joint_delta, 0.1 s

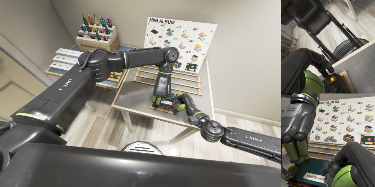R joints 28 70 -78 136 -39 -43 138, 378 -135 63, 38 65 -66, 91 -17 37, 0, tips 21 44 80, 17 50 125, 6 44 74, -10 40 66, -22 39 60. L joints 81 -3 -92 65 115 -102 -117, 377 -55 75, 0 0 -100, 99 -13 0, 21, tips 15 -30 124, 25 -66 125, 6 -64 124, -9 -40 58, -22 -40 52. Torso joints 392. Base. Head 5 57. Camera 91 3 548, 55 5 -83, 9 -100 0

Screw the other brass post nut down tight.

R500500499498502501500500t500500500i499505501m500500500r500500500l500500500 L480591532591513644737501t500501500i500499500m500500500r500500501l501500501 B500500500
